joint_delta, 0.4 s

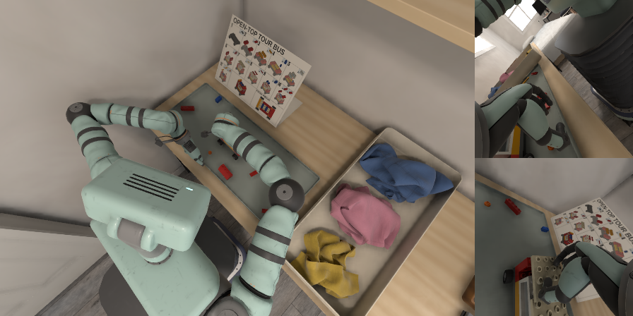R joints 116 8 -84 73 89 -66 74, 495 236 114, 0 0 -100, 73 68 0, 17, tips 14 19 91, 15 58 92, 5 38 53. L joints 5 92 -1 138 126 -62 -30, 322 246 59, 0 0 -100, -7 100 0, 24, tips 13 -14 91, 13 -65 92, 5 -36 62. Torso joints 154. Base. Camera 227 -146 897, 24 31 -92, 72 -69 -4

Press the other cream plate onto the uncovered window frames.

R495483501473505503474485t500508497i501491497m500500500 L501500499500500500500493t501495500i501506500m500500500
